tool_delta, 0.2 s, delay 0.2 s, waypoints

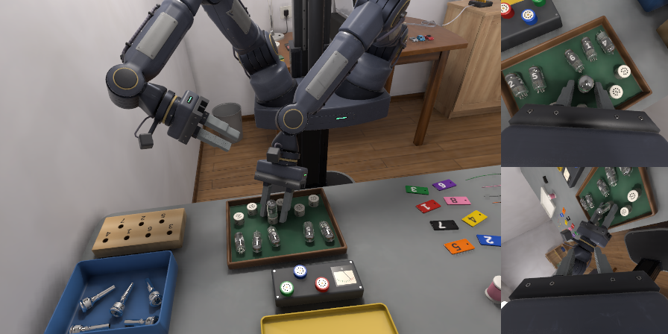R -83 329 525, 81 59 -7, -52 76 38, 38. L -4 515 479, -26 83 -50, -88 0 47, 39. Camera 537, -7 61 79, 99 11 0

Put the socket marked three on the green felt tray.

R500500500500500500500 L497500475500501501500
